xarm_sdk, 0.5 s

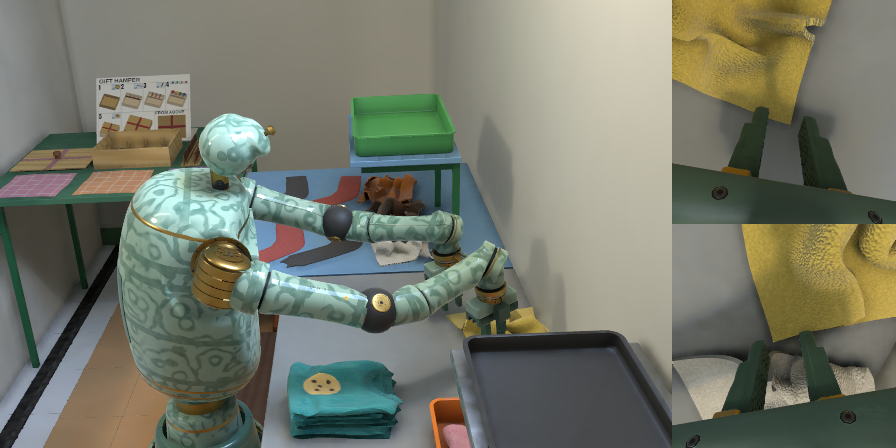R 685 -160 49, 12 5 -99, 93 35 13, 28. L 638 26 49, 10 3 -99, -98 -19 -10, 27. Base. Camera 141 -1646 1027, 12 91 -40, 99 -15 -5
right.set_servo_cartesian([684.9, -160.0, 48.7, 172.7, -0.5, 110.5])
right.set_gripper_position(214)
left.set_servo_cartesian([638.2, 25.8, 49.4, -174.0, 0.5, -79.2])
left.set_gripper_position(212)
base.move(0.0, 0.0, 0.0)

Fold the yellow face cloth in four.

right.set_servo_cartesian([680.8, -156.5, 32.7, 172.8, -0.5, 111.3])
right.set_gripper_position(191)
left.set_servo_cartesian([639.5, 28.0, 33.4, -174.0, 0.5, -77.7])
base.move(0.1, 0.0, 0.0)
